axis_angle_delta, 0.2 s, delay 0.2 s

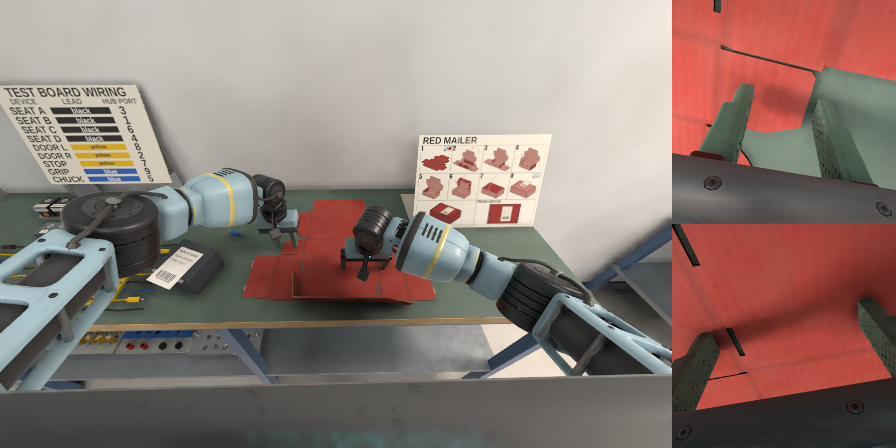R 503 -91 16, 19 0 -98, 2 100 0, 104. L 584 143 24, 0 -9 -100, 5 99 -9, 45. Base. Head -1 45. Camera 100 -1 589, 71 -2 -71, -2 -100 0

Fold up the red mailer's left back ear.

right position: -0.3 -0.2 -1.6; rotation: 0.49 0.73 0.47 1.1; gripper: 10.4
left position: 0.1 -0.9 -1.2; rotation: 0.70 0.24 0.67 0.5
base: 0.0 0.0 0.0
head: -0.1 0.0
